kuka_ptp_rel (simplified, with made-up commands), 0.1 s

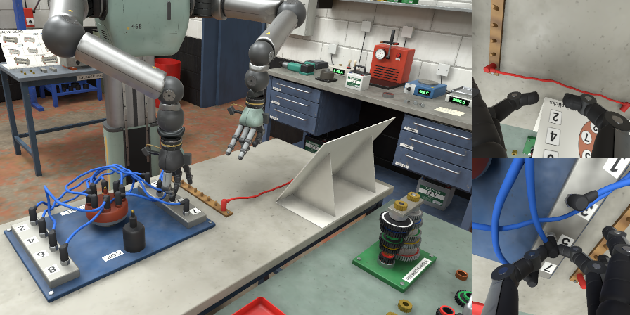R joints 80 23 -111 84 -64 -5 21, 517 -112 85, -2 3 -100, -65 76 4, 9, tips 0 -12 142, 23 78 145, 0 15 146, -23 78 145. L joints 89 36 -111 101 -69 -5 86, 498 184 160, 0 -1 -100, -37 93 -1, 30, tips 0 25 129, 23 -103 129, 0 -23 131, -23 -101 131. Torso joints 922. Base. Camera 1455 -568 672, -74 53 -41, 56 82 6

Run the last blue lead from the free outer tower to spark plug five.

R: GRIP(0.0)
